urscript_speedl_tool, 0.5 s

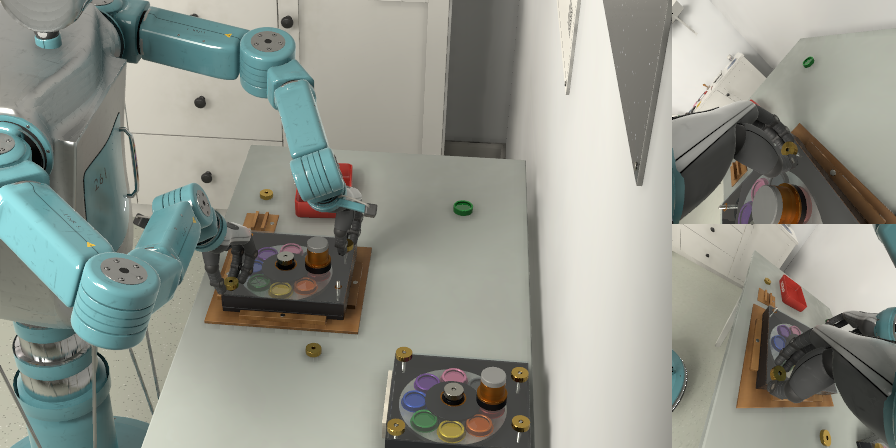R -178 1089 1422, 0 100 -1, 58 1 81, 25, tips 15 27 124, 24 67 125, 6 67 125. L 8 1091 1525, 0 100 -1, -27 0 -96, 16, tips 14 -32 124, 24 -63 125, 7 -62 124. Base. Camera 1150, 0 57 82, 100 1 0

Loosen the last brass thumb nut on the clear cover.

speedl(in_tool([0.000, 0.002, 0.001, -0.02, 0.00, 0.23]), a=5) # right
rq_move(224) # right
set_thumb([0.001, 0.018, -0.006]) # right
set_index([-0.001, -0.013, -0.004]) # right
set_middle([0.000, -0.011, -0.003]) # right
speedl(in_tool([-0.001, 0.000, 0.000, -0.01, 0.00, -0.22]), a=5) # left
rq_move(197) # left
set_thumb([-0.011, 0.035, 0.009]) # left
set_index([0.003, -0.020, 0.004]) # left
set_middle([0.000, -0.014, 0.005]) # left
set_base([0.000, 0.000, 0.000])
